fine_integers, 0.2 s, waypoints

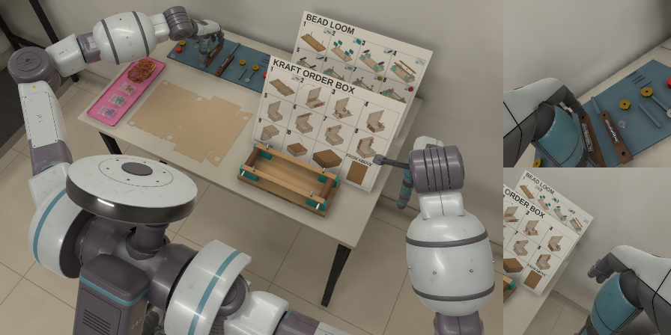R 546 -478 1127, 0 1 -100, 100 0 0, 119, tips 21 -14 152, 30 130 154, 6 130 155. L 906 310 877, 3 0 -100, -100 2 -3, 74, tips 21 7 154, 21 -120 155, 8 -54 81. Base. Camera -93 -442 2068, 45 28 -85, 47 -88 -5
54552,-47836,112684,-22173,-22170,-58,11900,2129,-1358,15191,2994,12959,15360,575,13026,15451,90614,31038,87681,-21821,22282,-309,7364,2135,680,15352,2124,-12038,15492,845,-5410,8086,0,0,0

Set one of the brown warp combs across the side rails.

54551,-47841,112675,-22177,-22172,-60,11900,2124,-1353,15192,2996,12954,15362,572,13023,15453,87677,29297,92253,-21838,22304,-261,5909,2152,-826,15592,2193,-10549,15725,844,-5510,7958,-16,-11,0
